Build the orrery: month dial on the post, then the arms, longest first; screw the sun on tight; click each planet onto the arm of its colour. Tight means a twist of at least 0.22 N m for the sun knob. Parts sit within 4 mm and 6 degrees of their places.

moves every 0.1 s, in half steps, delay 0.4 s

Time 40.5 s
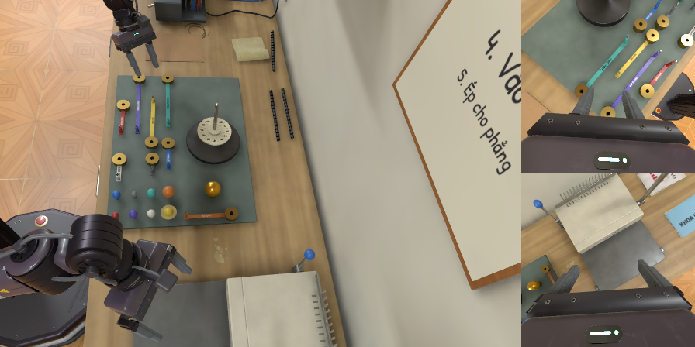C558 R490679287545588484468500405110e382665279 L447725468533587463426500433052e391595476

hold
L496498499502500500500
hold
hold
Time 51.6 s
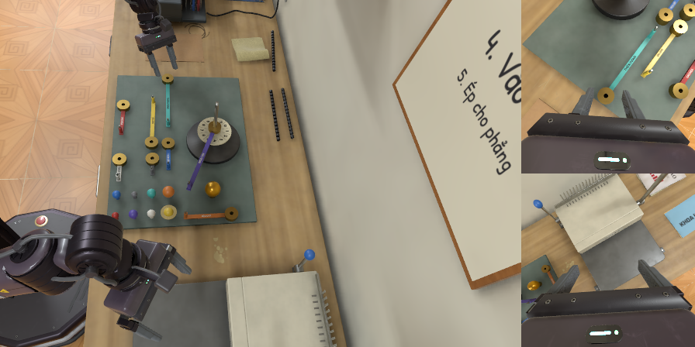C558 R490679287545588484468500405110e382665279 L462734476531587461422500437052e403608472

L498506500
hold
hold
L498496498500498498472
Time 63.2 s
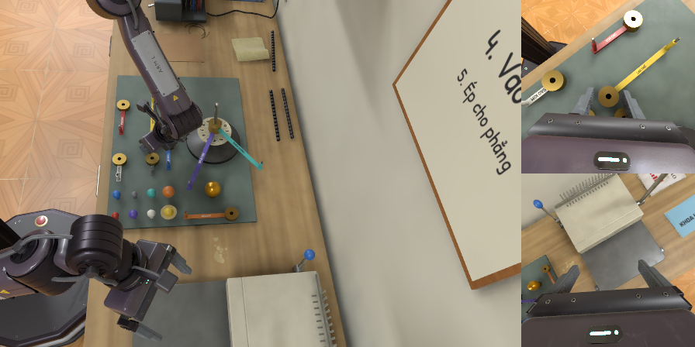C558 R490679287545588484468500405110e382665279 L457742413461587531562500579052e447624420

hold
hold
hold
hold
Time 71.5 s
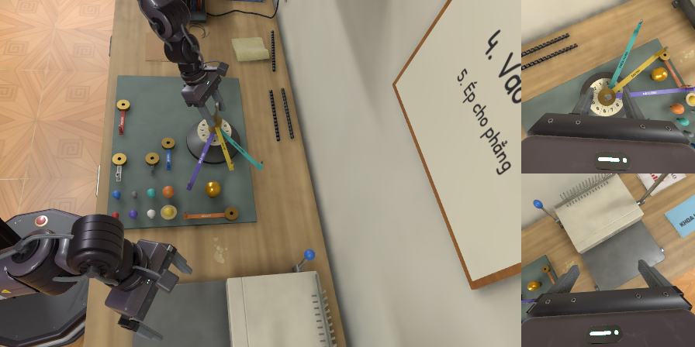C558 R490679287545588484468500405110e382665279 L505710419545587479458500409052e422603463

L524514405500502500500e573502446
L525532399
L525534399
L521536400502502500500
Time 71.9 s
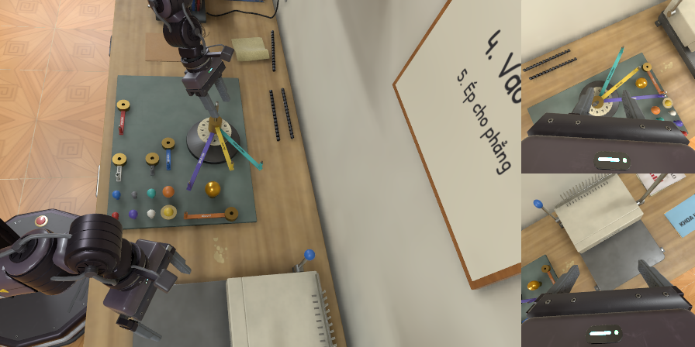C558 R490679287545588484468500405110e382665279 L507692409546586479458500409052e420599465

L519536404
L520546410
L518560418
L516574431500502498500
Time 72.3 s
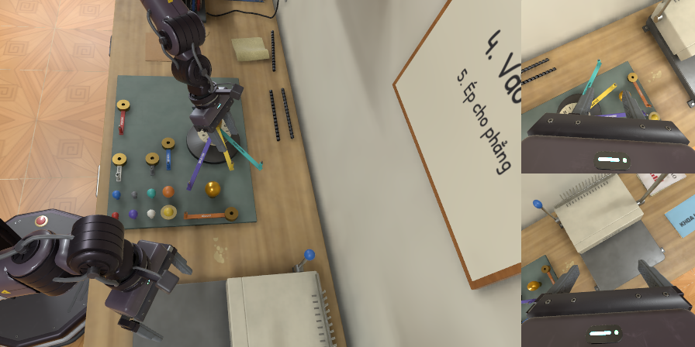C558 R490679287545588484468500405110e382665279 L513700387545587479457500410052e435601452

L513580443
L508574458
L504562471
L500544486
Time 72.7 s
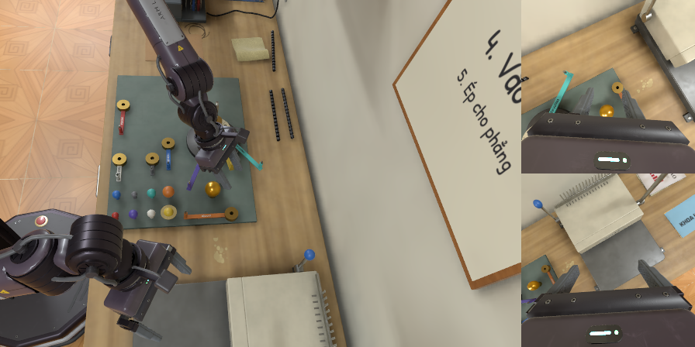C558 R490679287545588484468500405110e382665279 L518712368545587479456500410052e446609435

L499528496
L498512500
hold
hold
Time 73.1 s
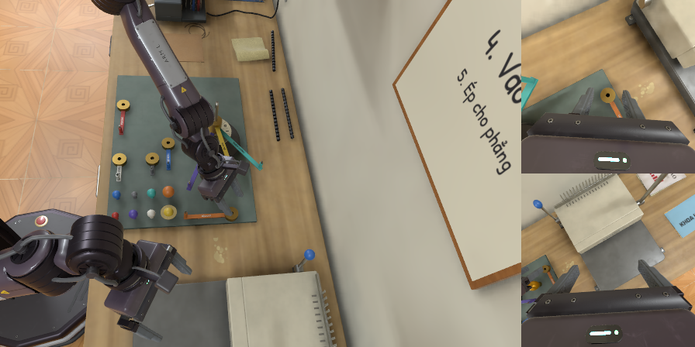C558 R490679286545588484468500405110e382665279 L520728359545587478456500410052e449620420

L498498500
L498500500
L498516500
L498534500
L498540498
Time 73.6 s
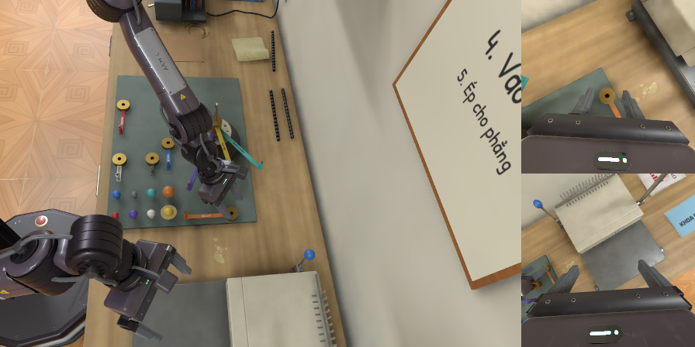C558 R490679287545588484468500405110e382665279 L520731359545586478456501410052e448623418

L498536500
L498526500
L496516501500500500500
L496506501
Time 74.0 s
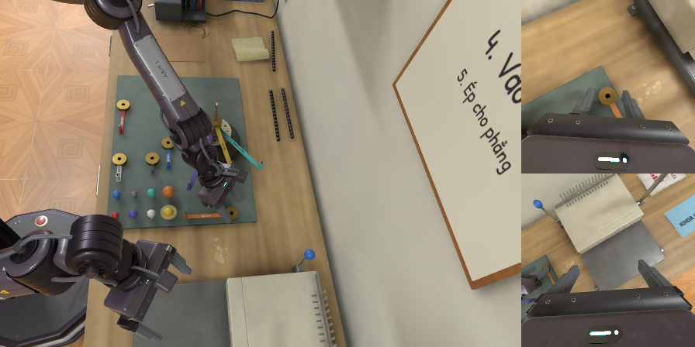C558 R490679287545588484468500405110e382665279 L520736359545587478456500410052e448625415

hold
hold
L498498498500500500472
hold
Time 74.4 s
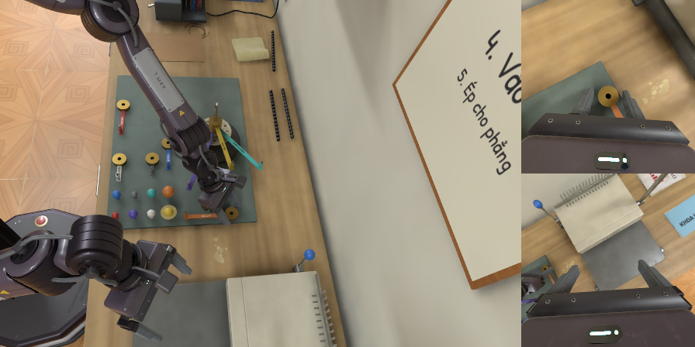C558 R490679286545588484468500405110e382665279 L520742359545587478456500410052e446630411

hold
hold
hold
hold
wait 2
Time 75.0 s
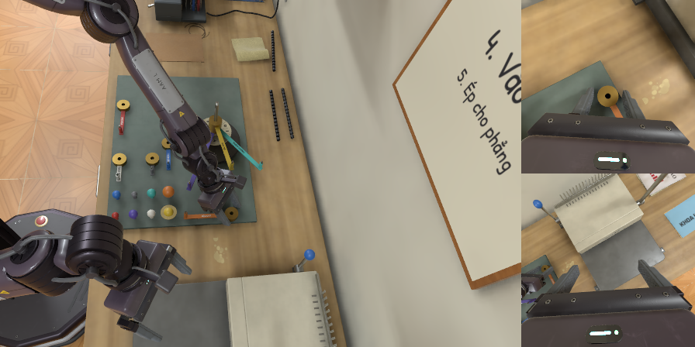C558 R490679286545588484468500405110e382665279 L520742359545587478456500410052e446630411

hold
hold
hold
hold
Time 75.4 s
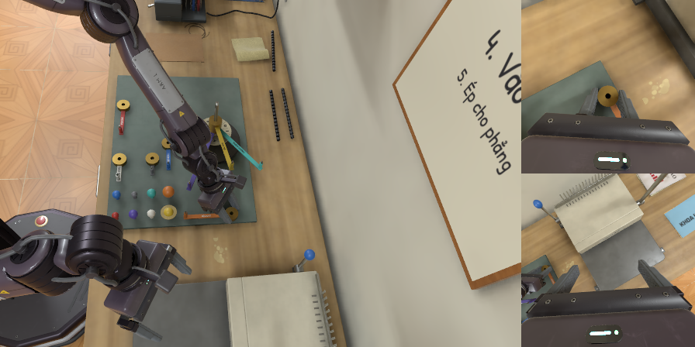C558 R490679286545588484468500405110e382665279 L520742359545587478456500410037e446630411

L498496502
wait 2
L496496501
hold
L498492500
L498468500e509478509
L496440501e516458526
L495414507500504500500
